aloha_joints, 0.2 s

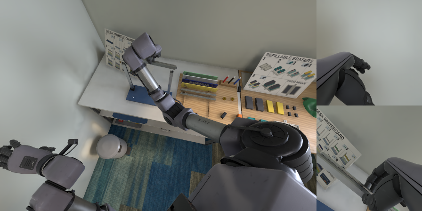R joints 39 0 91 -33 -103 41, 588 -365 359, 1 -4 -100, 55 -83 4, 10, tips 16 37 122, 22 62 124, 5 61 124, -12 43 55, -28 40 51. L joints 9 4 132 149 66 -149, 560 273 397, 65 29 -71, -56 -45 -69, 96, tips 15 12 123, 26 -105 124, 5 -106 125, -16 -106 122, -40 -102 103. Torso joints 579. Base. Camera 202 -42 869, 29 -28 -92, -70 -71 0
[0.152, 0.074, 2.300, 2.594, 1.154, -2.603, 1.00, 0.015, 0.012, 0.123, 0.026, -0.105, 0.124, 0.005, -0.106, 0.125, -0.016, -0.106, 0.122, -0.040, -0.102, 0.103, 0.675, 0.007, 1.580, -0.573, -1.797, 0.714, 0.10, 0.016, 0.037, 0.122, 0.022, 0.062, 0.124, 0.005, 0.061, 0.124, -0.012, 0.043, 0.055, -0.028, 0.040, 0.051, 0.579, 0.000, 0.000, 0.000]

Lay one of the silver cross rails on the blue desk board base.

[0.152, 0.076, 2.300, 2.597, 1.155, -2.603, 1.00, 0.015, 0.012, 0.123, 0.026, -0.105, 0.124, 0.005, -0.106, 0.125, -0.016, -0.106, 0.122, -0.040, -0.102, 0.103, 0.688, -0.049, 1.526, -0.605, -1.757, 0.735, 0.00, 0.019, 0.068, 0.106, 0.021, 0.044, 0.117, 0.005, 0.045, 0.116, -0.012, 0.043, 0.055, -0.028, 0.040, 0.051, 0.579, 0.000, 0.000, 0.000]
